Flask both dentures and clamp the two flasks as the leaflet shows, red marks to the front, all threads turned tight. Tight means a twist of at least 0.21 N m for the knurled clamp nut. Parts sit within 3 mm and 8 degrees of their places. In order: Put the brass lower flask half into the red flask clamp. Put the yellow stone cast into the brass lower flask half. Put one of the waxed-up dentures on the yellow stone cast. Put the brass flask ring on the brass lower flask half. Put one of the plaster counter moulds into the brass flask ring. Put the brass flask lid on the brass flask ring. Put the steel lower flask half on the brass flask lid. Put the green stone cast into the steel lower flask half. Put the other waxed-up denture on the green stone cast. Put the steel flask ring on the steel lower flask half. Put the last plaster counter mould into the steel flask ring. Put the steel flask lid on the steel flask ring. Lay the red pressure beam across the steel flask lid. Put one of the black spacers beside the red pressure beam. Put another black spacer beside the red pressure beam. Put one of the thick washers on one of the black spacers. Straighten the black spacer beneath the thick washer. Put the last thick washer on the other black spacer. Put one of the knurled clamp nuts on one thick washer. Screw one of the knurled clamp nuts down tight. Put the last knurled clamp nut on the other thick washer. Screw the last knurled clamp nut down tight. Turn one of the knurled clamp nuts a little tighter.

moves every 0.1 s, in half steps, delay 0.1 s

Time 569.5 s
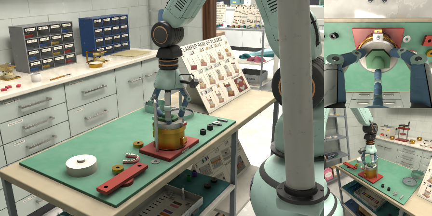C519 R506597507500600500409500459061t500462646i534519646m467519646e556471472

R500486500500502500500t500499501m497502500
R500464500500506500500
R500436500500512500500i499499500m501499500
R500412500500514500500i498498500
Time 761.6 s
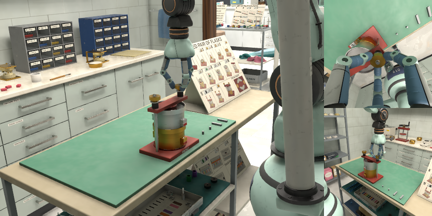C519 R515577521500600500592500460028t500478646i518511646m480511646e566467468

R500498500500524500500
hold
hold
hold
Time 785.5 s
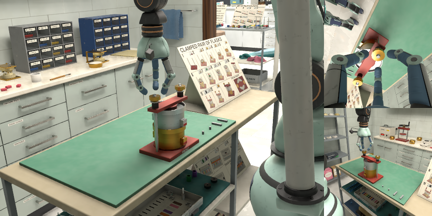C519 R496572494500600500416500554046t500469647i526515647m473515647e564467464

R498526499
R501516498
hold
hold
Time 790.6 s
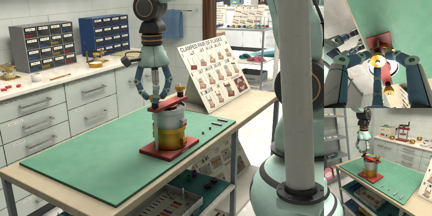C519 R495577494500600499486501599043t500470646i524515646m474513646e562468465

R500496500
R500480500i501500500
R498462495
R490452473
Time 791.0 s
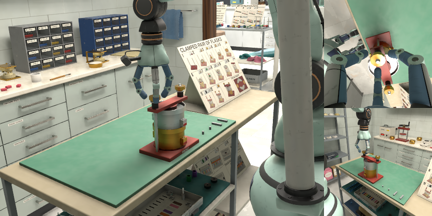C519 R495574494500600499486501599049t500468647i528517646m472516647e564467464

R482450447
R474452428
R470458417500500500500
R471462420
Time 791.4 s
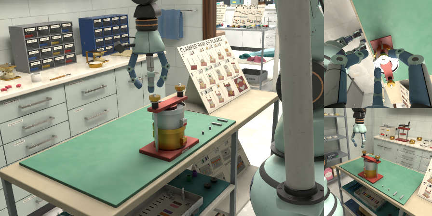C519 R491564482500600500486500599049t500468647i528516646m472516647e568466461

R476468430
R480476448
R487486466
R493494483
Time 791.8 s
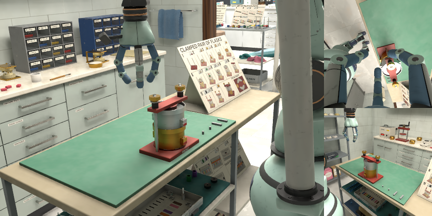C519 R486557469500600500486500599049t500468647i528516646m472516647e567466459

hold
hold
hold
hold
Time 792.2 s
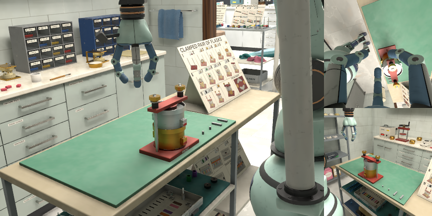C519 R486557467500600500486500599049t500468647i528516646m472516647e567466459

hold
hold
hold
hold
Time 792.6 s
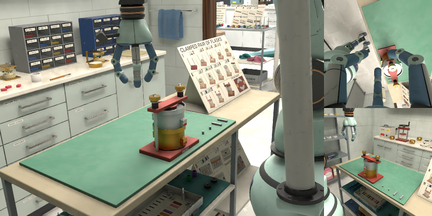C519 R486557467500600500486500599049t500468647i528516646m472516647e567466459

hold
hold
hold
hold
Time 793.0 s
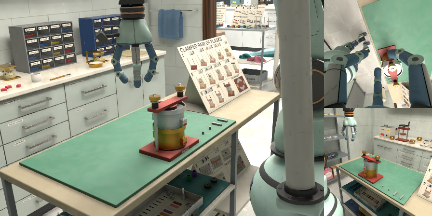C519 R486557467500600500486500599049t500468647i528516646m472516647e567466459

done
